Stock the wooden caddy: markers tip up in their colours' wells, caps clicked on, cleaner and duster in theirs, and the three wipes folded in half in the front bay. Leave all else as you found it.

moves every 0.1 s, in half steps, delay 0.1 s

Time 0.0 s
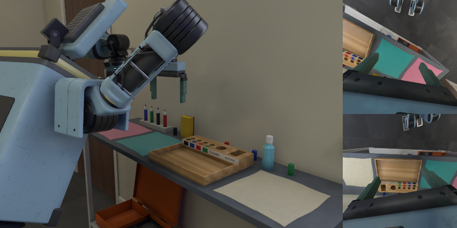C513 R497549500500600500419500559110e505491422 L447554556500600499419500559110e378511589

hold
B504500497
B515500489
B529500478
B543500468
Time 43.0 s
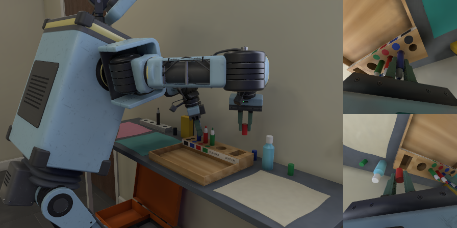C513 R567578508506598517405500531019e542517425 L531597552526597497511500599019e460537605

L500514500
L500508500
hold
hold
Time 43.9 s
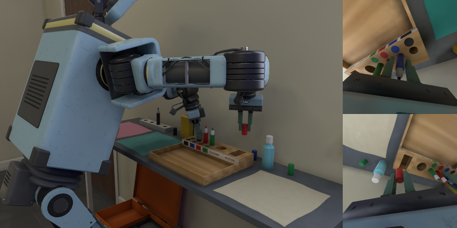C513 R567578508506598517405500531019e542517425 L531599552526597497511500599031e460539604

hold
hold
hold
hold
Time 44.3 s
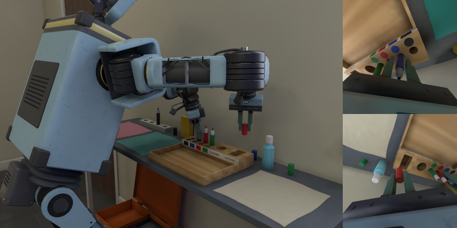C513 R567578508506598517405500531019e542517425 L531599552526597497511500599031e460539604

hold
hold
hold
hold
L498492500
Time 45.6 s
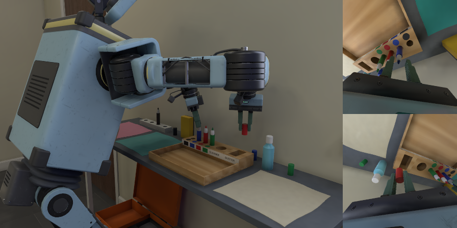C513 R567578508506598517405500531019e542517425 L529585553526597497509500600031e459531608

L457490561500482500500
L453496568500480500500
L453498570500480502503
L453500572500480502500
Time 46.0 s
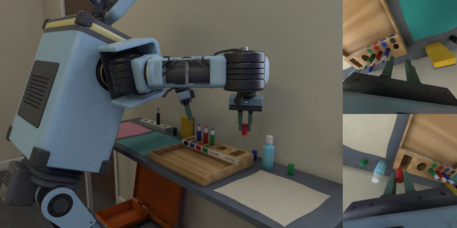C513 R567578508506598517405500531019e542517425 L520581566526596501497500600031e450529619

L451502570500480500500
L451502572500480500500
L451500572500480500500
L453500570500480502500
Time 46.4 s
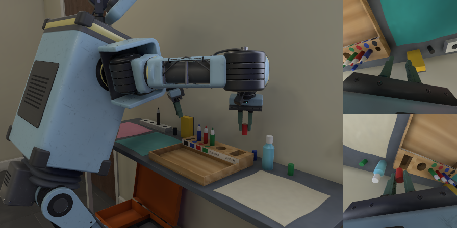C513 R567578508506598517405500531019e542517425 L509581581526597504482500598034e438529631

L453500570500480502500
L451500570500480500500
L451500572502480500503
L451500572502480500500
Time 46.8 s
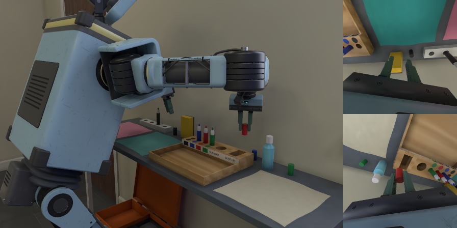C513 R567578508506598517405500531019e542517425 L498581597525597508467501594034e423529639

L453502570500480500500
L455504572500482502500
L457506573500482502500
L462512574500482500500
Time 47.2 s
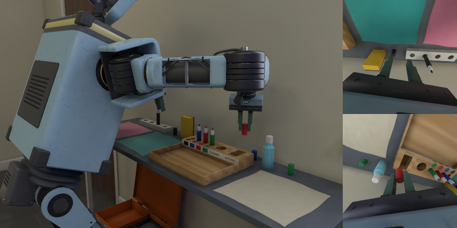C513 R567578508506598517405500531019e542517425 L488582613523597512453500588037e408529644

L466516575500484500500
L471520574500484500500
L477522571500486500500
L488526559500490500500
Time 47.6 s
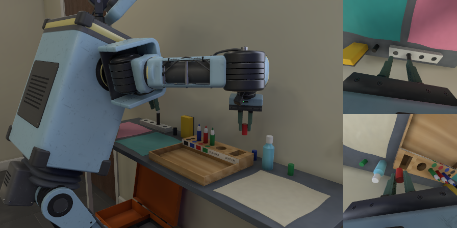C513 R567578508506598517405500531019e542517425 L480585629521597515442500581037e395530645

L499530545502492500500
L510532529
L515530517
L514526511
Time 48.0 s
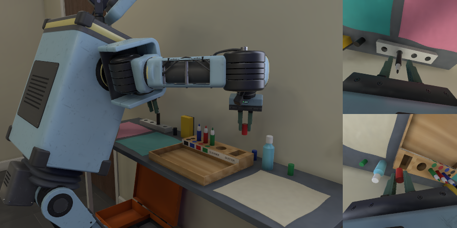C513 R567578508506598517405500531019e542517425 L479591639520597516437500578037e392532645

L511520508
hold
L502502500
hold
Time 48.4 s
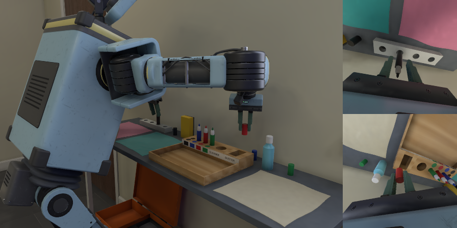C513 R567578508506598517405500531019e542517425 L481596641520597516437500578037e394534645

hold
L504506503
L507512506500500500497
L511516508
L513518509
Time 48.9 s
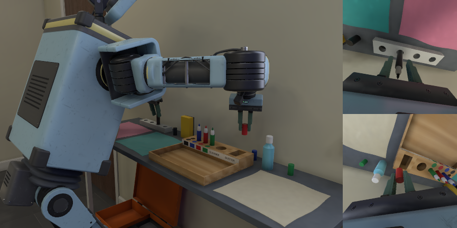C513 R567578508506598517405500531019e542517425 L482597642520597516437500578034e395534645

L511518508
L509514506
L505506505
hold
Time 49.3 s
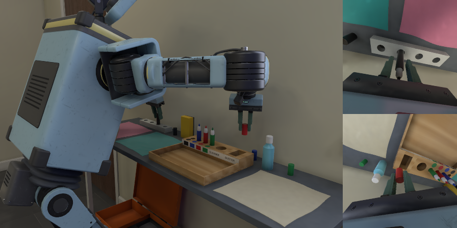C513 R567578508506598517405500531019e542517425 L484601643520597516437500578034e398536644

hold
L500500500
hold
L500500500500500500481
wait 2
